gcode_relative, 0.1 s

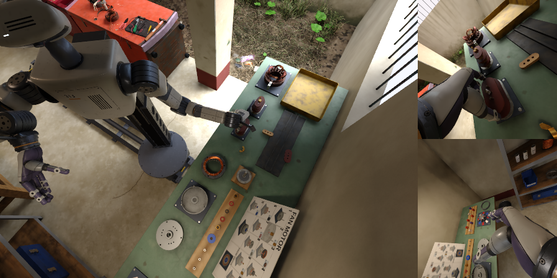R 454 -52 496, 53 73 -43, 66 -67 -33, 96, tips 15 -12 123, 21 106 124, 4 106 125, -13 107 122, -28 104 102. L 96 641 85, 2 3 -100, 80 -60 0, 64, tips 15 6 124, 15 -100 125, 7 -45 63, -10 -42 56, -22 -42 51. Base. Camera 590 453 1082, -39 -1 -92, 8 100 -5

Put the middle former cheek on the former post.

T2 G91 G1 X-0.1 Y0.0 Z-0.6 A0.0 B0.0 C0.0 S48.6
